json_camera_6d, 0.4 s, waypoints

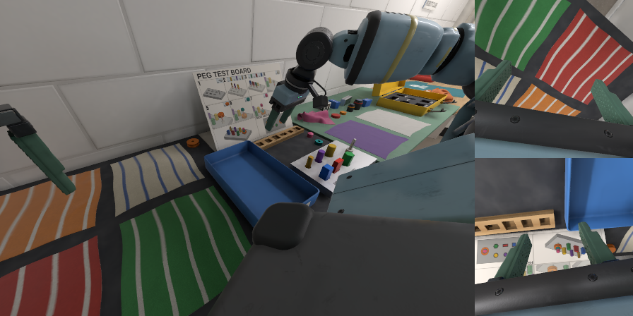R 123 -112 515, -21 60 77, -73 42 -53, 66. L -231 57 144, 0 80 60, -58 49 -65, 110. Base. Head -54 37. Camera 371, 0 -80 -60
{"right": {"position": [0.123, -0.112, 0.515], "rotation": [0.646, 0.679, -0.348, -0.732, 0.424, -0.533], "gripper": 0.066}, "left": {"position": [-0.231, 0.057, 0.144], "rotation": [0.815, 0.351, -0.462, -0.580, 0.492, -0.649], "gripper": 0.110}, "base": [0.000, 0.000, 0.000], "head": [-0.951, 0.649]}

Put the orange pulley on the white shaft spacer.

{"right": {"position": [0.017, -0.106, 0.524], "rotation": [0.288, 0.858, -0.426, -0.953, 0.213, -0.215], "gripper": 0.066}, "left": {"position": [-0.231, 0.057, 0.144], "rotation": [0.815, 0.350, -0.462, -0.580, 0.493, -0.649], "gripper": 0.110}, "base": [0.000, 0.000, 0.000], "head": [-0.949, 0.650]}
